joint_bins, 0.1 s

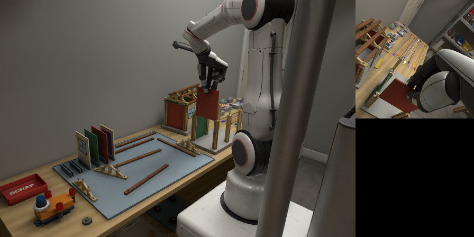R joints 27 2 106 -60 67 61, 496 -351 299, 1 -6 -100, 4 -100 6, 0, tips 21 57 176, 33 76 177, 8 76 177, -14 61 79, -31 59 72. Torso joints 580. Base. Camera -208 623 616, 63 -69 -36, -73 -68 4

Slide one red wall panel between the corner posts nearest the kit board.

128 128 129 128 127 130 0 128 128 128 128 128 128 128 128 128 128 128 128 128 128 128 128 128 128 128
